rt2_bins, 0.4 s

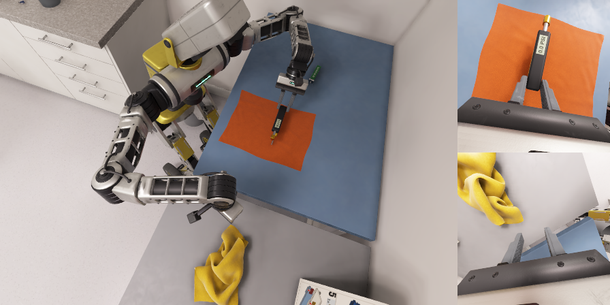R 467 -283 981, 0 0 -100, -100 0 0, 44. L 363 193 933, 20 -46 -87, -93 -37 -1, 28. Base. Camera 575 -407 1719, -27 34 -90, 74 67 3

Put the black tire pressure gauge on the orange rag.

0 128 128 128 128 128 128 154 114 128 100 128 129 126 212 128 128 128
